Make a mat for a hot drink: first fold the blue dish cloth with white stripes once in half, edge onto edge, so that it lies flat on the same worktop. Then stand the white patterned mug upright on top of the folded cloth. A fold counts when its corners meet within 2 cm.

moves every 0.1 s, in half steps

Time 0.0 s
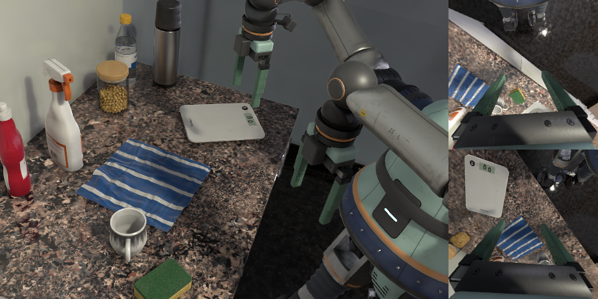C540 R531640465500600500542500409080e571593522 L557638384500600500543500410080e597586326

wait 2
R498502502500502500500
R496506508498508500500
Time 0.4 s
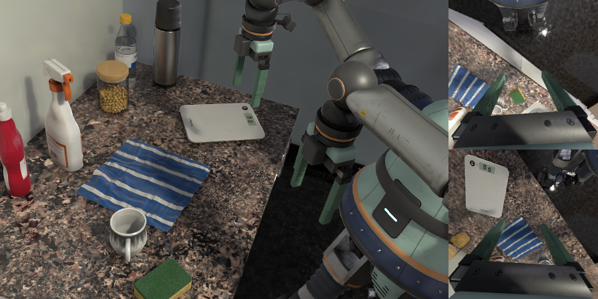C540 R531640465500600500542500409080e571594522 L557638384500600500543500410080e597586326

R495510512498512500500e507512510
R491514517498516500500e509512510
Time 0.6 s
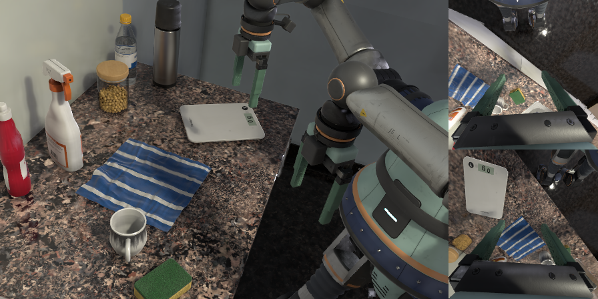C540 R530640466500600499539499408080e572595523 L557638384500600500543500410080e597586326

R489516521496520500500e511518513
R489522523494524500500e509526516
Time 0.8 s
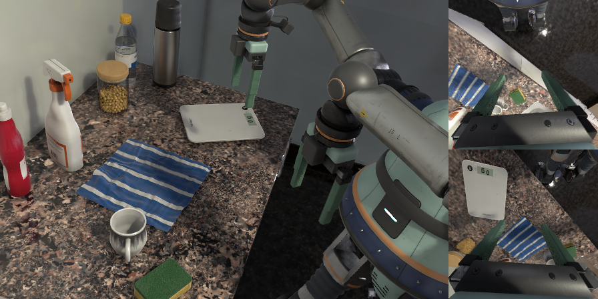C540 R529643469500600497531497405080e573597525 L557638384500600500543500410080e597586326

R487528523494526498500e507530516
R487534523496528498500e505534514
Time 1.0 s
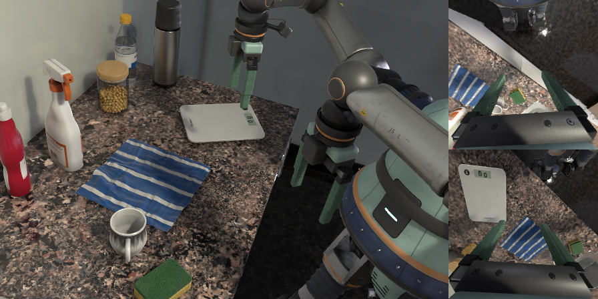C540 R528646471500600495521495402080e574601526 L557638384500600500543500410080e597585326

R487536521496530498500
R487540517494530496500
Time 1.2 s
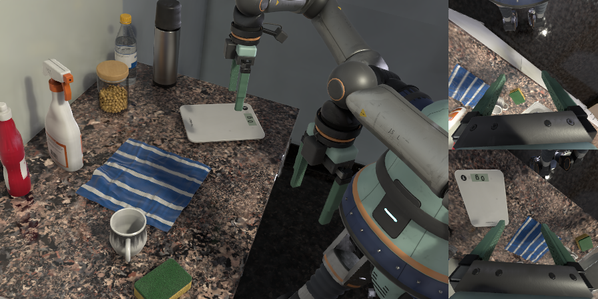C540 R526649473500600493511493401080e574605528 L557638384500600500543500410080e597586326

R487546511494528496500e497544510
R486550505496528496500e490548507
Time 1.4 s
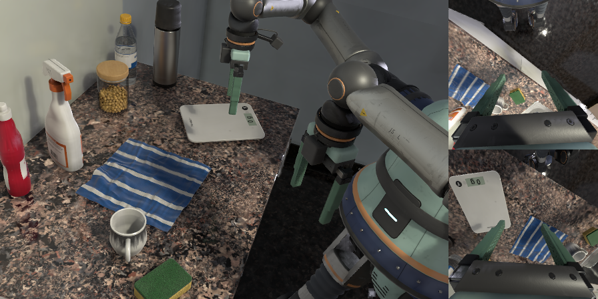C540 R525654474501600491500491400080e574609529 L557638384500600500543500410080e597586326

R486550499498526494500e486544503
R488552493498524494500e482544499
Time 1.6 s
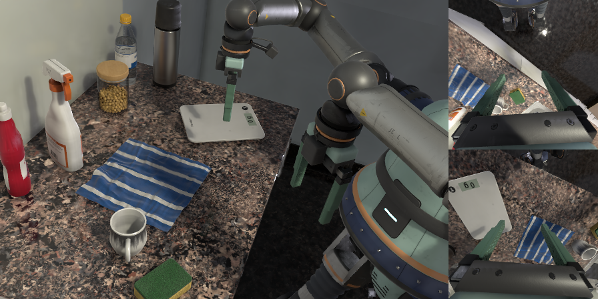C540 R524659474502599490492490401080e573614529 L557638384500600500543500410080e597586326

R487550487500522496500e478540495
R487548481502520496500e473536491
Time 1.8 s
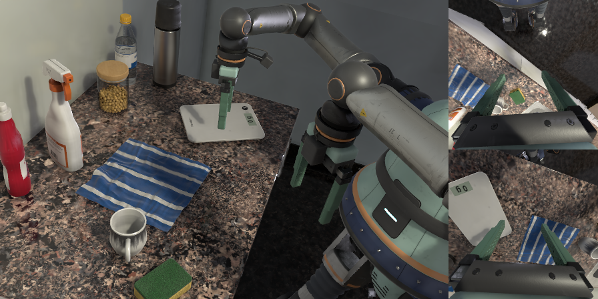C540 R522665473503599489481489402080e571619529 L557638384500600500543500410080e597586326

R487544477502516496500e473532487
R487540475504514498500e473532485
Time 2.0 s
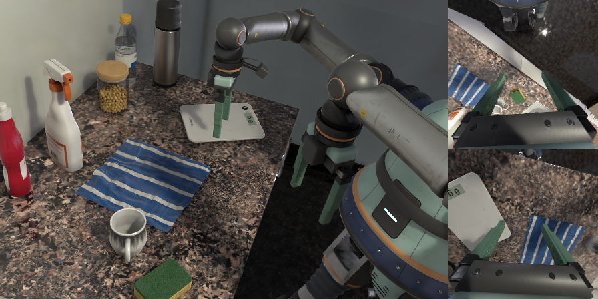C540 R521670470504599489475491404080e567622528 L557638384500600500543500410080e597586326

R489536475504512500500e471528486
R489532475506512500500e473514483 Le502498500
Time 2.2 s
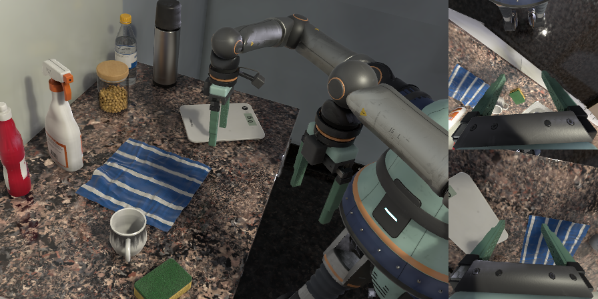C540 R519674467504599491470492405080e564625526 L557638384500600500543500410080e597585326

R489528477506510502500e473508483
R487524477508510504500e469504482
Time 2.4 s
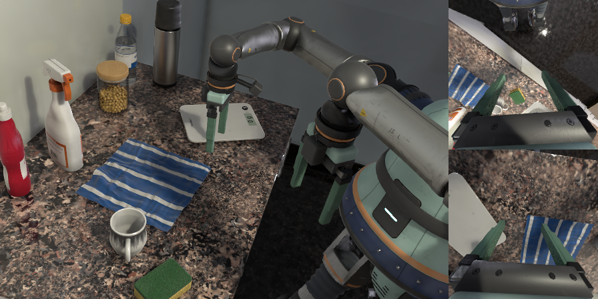C540 R518677465503600493467494406080e562627524 L557638384500600500543500410080e597585326

R489520481508506502500e473500485
R491516486506504502500e481500489
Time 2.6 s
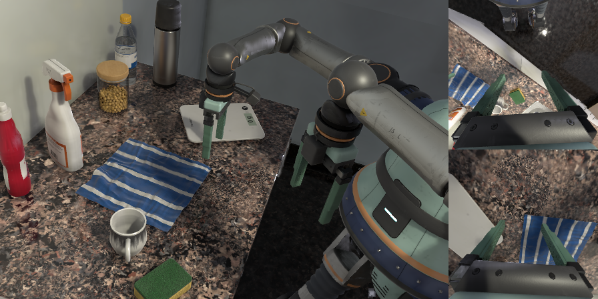C540 R517679463502600496465497406080e559627522 L557638384500600500543500410080e597585326

R491510488506504504500e485502491
R494508492504504504500e487500491
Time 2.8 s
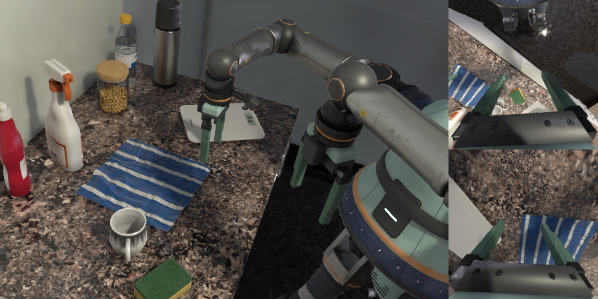C540 R516681461501600498463499407080e557627521 L557638384500600500543500410080e597585326

R496506494504502502500e490496495
hold
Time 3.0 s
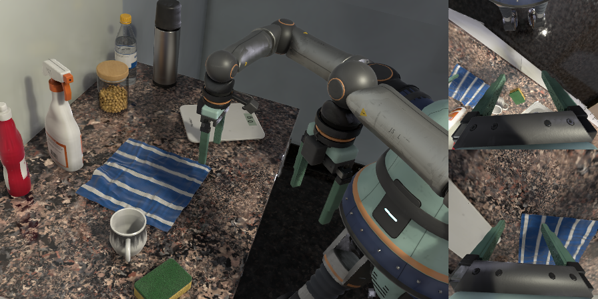C540 R515681461500600500463500407080e556626520 L557638384500600500543500410080e597585326

hold
R500500500
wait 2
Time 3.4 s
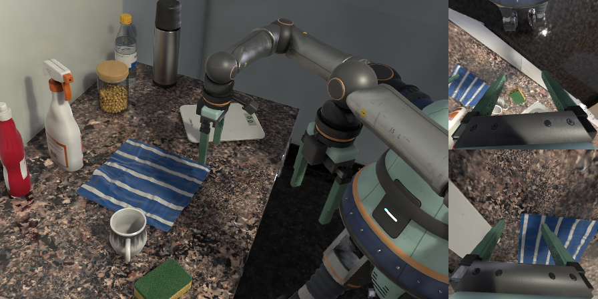C540 R515681461500600500463500407080e556626520 L557638384500600500543500410080e597585326

R500504500500502500489
R500508500
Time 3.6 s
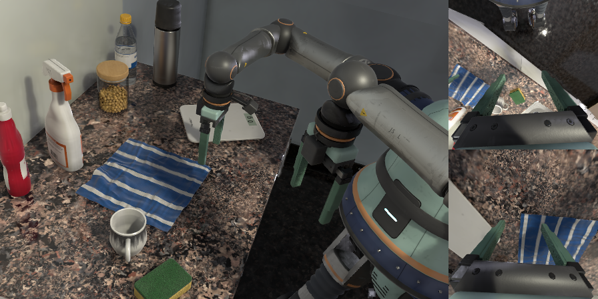C540 R515681461500600500462500407080e556626520 L557638384500600500543500410080e597585326

R500514500500500500476
R498518502
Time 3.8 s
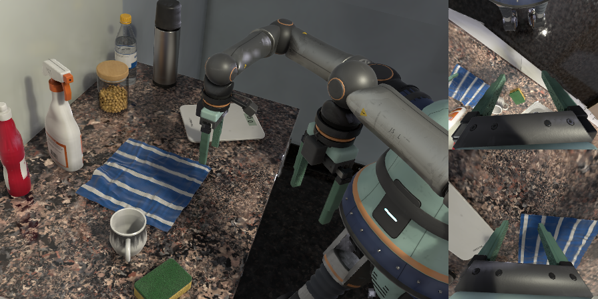C540 R515683461500600500462500408065e556627520 L557638384500600500543500410080e597585326

R498520502500500500474
R498520502
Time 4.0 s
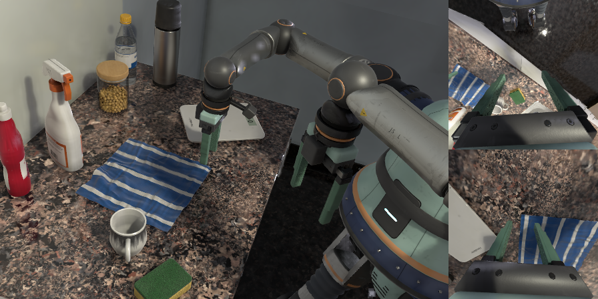C540 R515685461500600500462500407043e556627520 L557638384500600500543500410080e597585326

R500522500498500500478
R500526500
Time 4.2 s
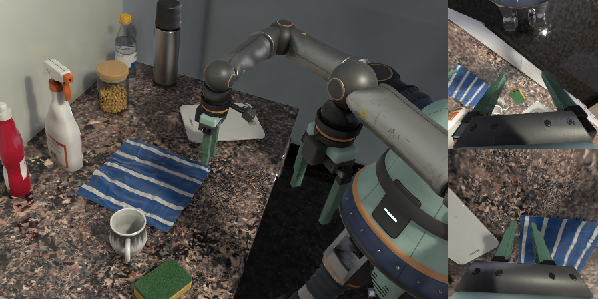C540 R515687461500600500462500407030e556627520 L557638384500600500543500410080e597585326

R498532500
R498536500
